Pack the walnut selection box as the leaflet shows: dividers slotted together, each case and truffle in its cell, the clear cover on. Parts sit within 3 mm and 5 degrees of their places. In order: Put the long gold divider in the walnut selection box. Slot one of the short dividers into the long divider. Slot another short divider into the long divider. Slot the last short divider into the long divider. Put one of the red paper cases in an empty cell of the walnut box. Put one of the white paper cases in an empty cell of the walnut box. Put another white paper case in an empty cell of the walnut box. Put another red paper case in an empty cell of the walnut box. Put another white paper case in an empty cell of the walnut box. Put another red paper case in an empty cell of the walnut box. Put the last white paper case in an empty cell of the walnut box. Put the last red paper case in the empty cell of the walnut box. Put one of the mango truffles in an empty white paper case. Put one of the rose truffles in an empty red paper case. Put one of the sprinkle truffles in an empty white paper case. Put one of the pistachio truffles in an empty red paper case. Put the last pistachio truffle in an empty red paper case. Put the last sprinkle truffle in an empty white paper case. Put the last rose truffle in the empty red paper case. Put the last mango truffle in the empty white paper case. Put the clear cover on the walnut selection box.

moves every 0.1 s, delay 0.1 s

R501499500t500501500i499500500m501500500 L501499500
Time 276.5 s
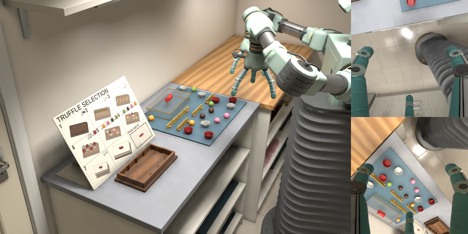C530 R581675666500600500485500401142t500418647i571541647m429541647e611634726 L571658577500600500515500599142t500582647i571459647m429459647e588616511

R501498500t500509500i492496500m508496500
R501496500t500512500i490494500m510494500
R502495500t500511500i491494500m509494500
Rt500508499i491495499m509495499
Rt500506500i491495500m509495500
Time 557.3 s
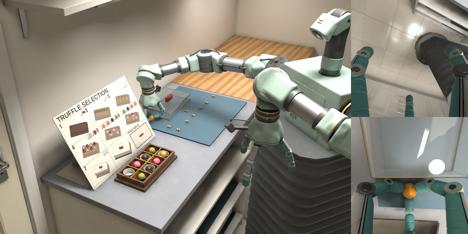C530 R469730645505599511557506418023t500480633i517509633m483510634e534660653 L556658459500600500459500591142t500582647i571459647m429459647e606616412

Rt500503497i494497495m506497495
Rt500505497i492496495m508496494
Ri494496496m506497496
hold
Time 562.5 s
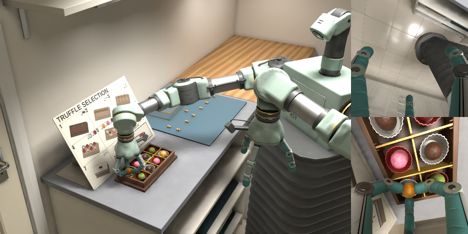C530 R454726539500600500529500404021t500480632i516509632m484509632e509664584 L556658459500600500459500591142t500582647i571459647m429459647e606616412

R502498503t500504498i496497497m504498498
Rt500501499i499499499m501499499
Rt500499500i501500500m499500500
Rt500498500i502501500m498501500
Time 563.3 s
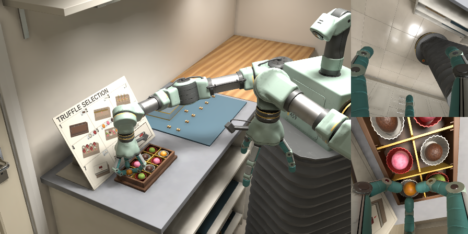C530 R454726539500600500529500404028t500477632i519511632m481511632e509664584 L556658459500600500459500591142t500582647i571459647m429459647e606616412

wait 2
R502499501t500503500i498499500m502500500
Rt500503499i497499499m503499499
Rt500505498i495498498m506497497
Rt500505497i493496496m507496496
Rt500505498
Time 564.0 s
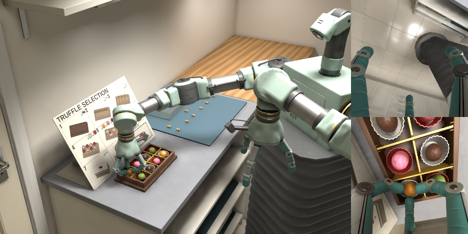C530 R454726539500600500529500404021t500481631i516509631m485509631e509664584 L556658459500600500459500591142t500582647i571459647m429459647e606616412

Rt500498502i503502503m497502503
Ri505503504
Rm494503504
Rm497501501
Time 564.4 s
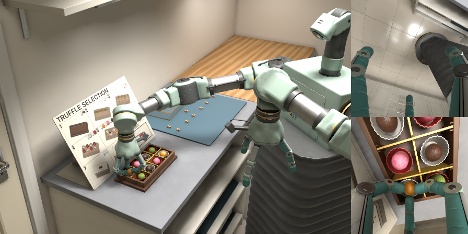C530 R454726539500600500529500404022t500481632i517510632m484509632e509664585 L556658459500600500459500591142t500582647i571459647m429459647e606616412

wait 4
R502499502
hold
hold
hold
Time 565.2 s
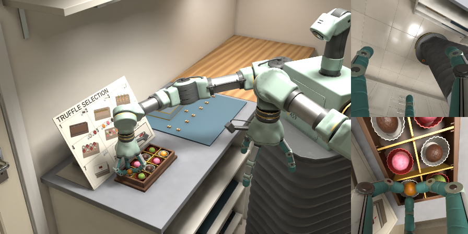C530 R454726540500600500529500404024t500480633i518510633m482510633e509664585 L556658459500600500459500591142t500582647i571459647m429459647e606616412

R505485499t500497500i502501500m498502500
R511473496i503502500
R525470487
R537481481i501501500
R535500482
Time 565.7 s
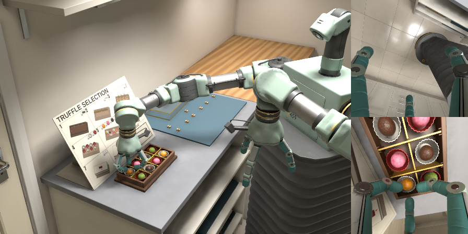C530 R457720538500600500529500404029t500477633i520512633m481512633e508661587 L556658459500600500459500591142t500582647i571459647m429459647e606616412

R525515488
R513521495
R506520498
R502513500
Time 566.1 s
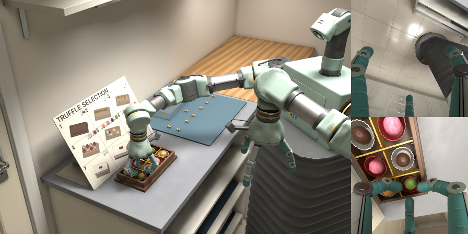C530 R466723533500600500529500404030t500477633i520512633m480512633e509664590 L556658459500600500459500591142t500582647i571459647m429459647e606616412

hold
hold
hold
hold
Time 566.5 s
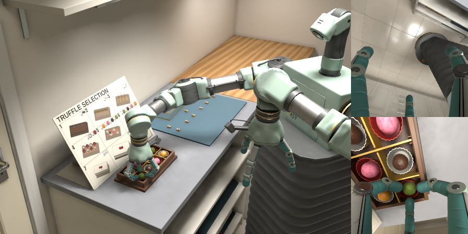C530 R467726533500600500529500404030t500477633i520512632m480512632e509666589 L556658459500600500459500591142t500582647i571459647m429459647e606616412

Rm499499500
Ri501500501
hold
Rt500505500i496497501m504498501
hold
Rt500505500i496498500m504498500
Rt500501499i498499498m503499498
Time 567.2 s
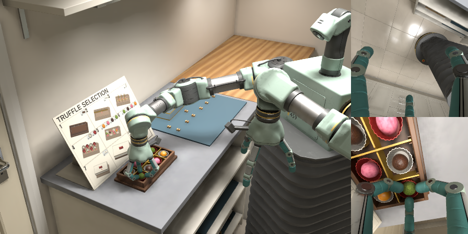C530 R467726533500600500529500404023t500481633i517510633m482510633e509667589 L556658459500600500459500591142t500582647i571459647m429459647e606616412

Rt500502499i497499498m503498498
hold
Rt500501499m502499499
Rt500499500i501500500m499500500
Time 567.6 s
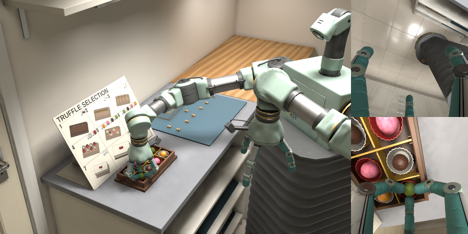C530 R467726533500600500529500404019t500482632i515509632m485509632e509667589 L556658459500600500459500591142t500582647i571459647m429459647e606616412

Rt500497500i503502501m497502501
Rt500496501i504502501m496502501
Rt500497500
hold
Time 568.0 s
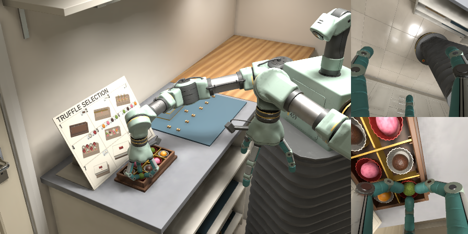C530 R467726533500600500529500404024t500480633i517510632m483510632e510667589 L556658459500600500459500591142t500582647i571459647m429459647e606616412

Ri502501501
Rm498501500
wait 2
Ri502501501
Rm499501501
R502497501
R502485503500499500500i502502501
R504473509500498500500t500496500i506504501m496503501
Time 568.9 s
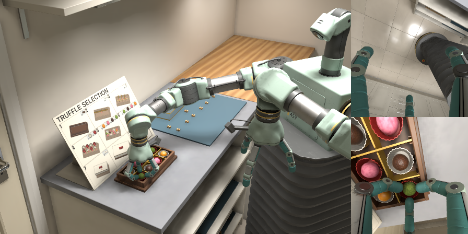C530 R467726533500600500529500404027t500478632i518511632m481511632e509667589 L556658459500600500459500591142t500582647i571459647m429459647e606616412

R508468527500495500500t500493500i507504500m494504500
R515472546500492500500t500493500
R518480561500490500500i503501499m497501499
R520485567500489500500
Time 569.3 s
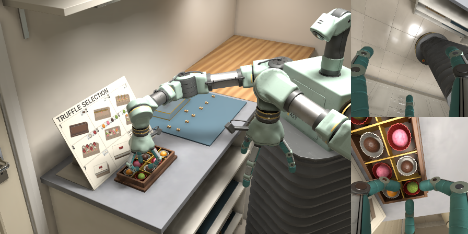C530 R468718540500600500533500406041t500472632i525515633m476515633e509662598 L556658458500600500459500591142t500582647i571459647m429459647e606616412

R520490569500489499500
R520492569500488499500
R519493569500488499500
R518493569500488500500
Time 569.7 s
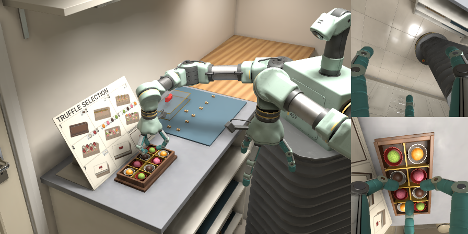C530 R474714562500600500545500411043t500470632i526515632m475514632e514659621 L556658459500600500459500591142t500582647i571459647m429459647e606616412

R517493569500489500500
R516494569500489500500
R516494569500489500500
R515494570501489500500
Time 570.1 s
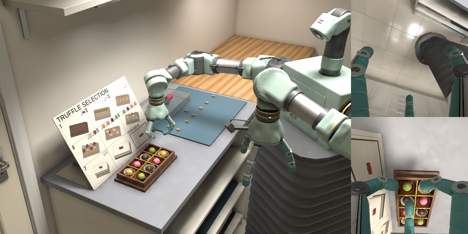C530 R480712585500600500556500417043t500470632i526515632m475514632e523656641 L556658459500600500459500591142t500582647i571459647m429459647e606616412

R514494570501489500500
R513494570501489500500
R512494570500488500500
R512494570500488500500
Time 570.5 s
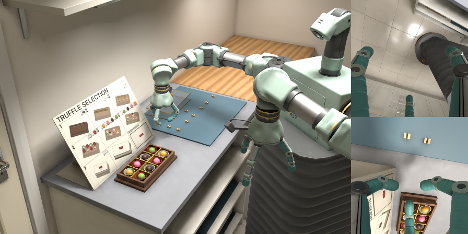C530 R484711608500600500566500425043t500470632i526515632m475514632e536652656 L556658459500600500459500591142t500582647i571459647m429459647e606616412

R511495570500489500500
R511495570500489500500
R510495570500489500500
R509495570501488500500
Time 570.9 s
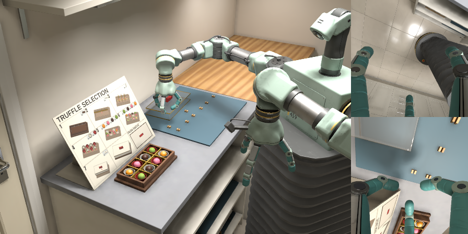C530 R487710632500600500576500435043t500470632i526515632m475514632e549648667 L556658459500600500459500591142t500582647i571459647m429459647e606616412

R508495570501488500500
R507496570501489500500
R506497569500489500500
R505499566500489501500
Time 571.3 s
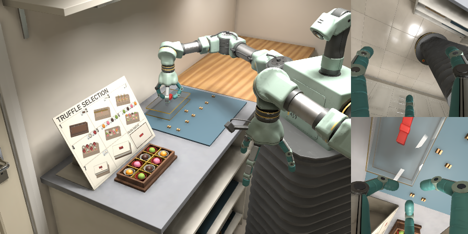C530 R489709655500600500584500445043t500470632i526515632m475514632e558645672 L556658459500600500459500591142t500582647i571459647m429459647e606616412

R504502557501490501500
R504506545501492501500
R503505528
hold
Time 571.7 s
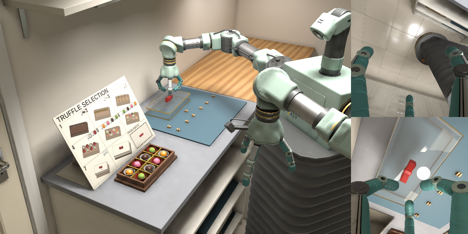C530 R490710675500600500589500455043t500470632i526515632m475514632e561644673 L556658459500600500459500591142t500582647i571459647m429459647e606616412

R502500504
hold
hold
hold
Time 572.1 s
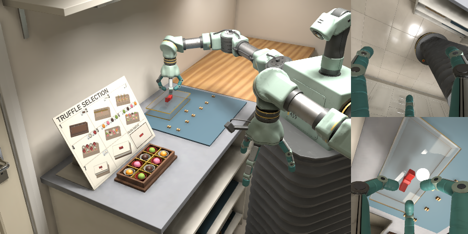C530 R491711679500600500590500457043t500470632i526515632m475514632e561644673 L556658459500600500459500591142t500582647i571459647m429459647e606616412

hold
R501498499
R501498498
hold
R501498498
hold
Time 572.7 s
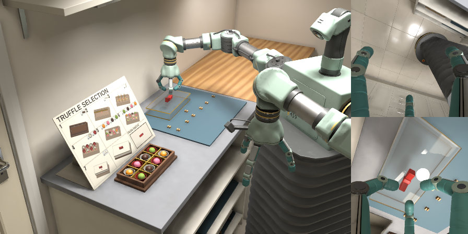C530 R491711678500600500590500457043t500470632i526515632m475514632e561644673 L556658459500600500459500591142t500582647i571459647m429459647e606616412

hold
R501507499
R501516499
R502523499
R502523500
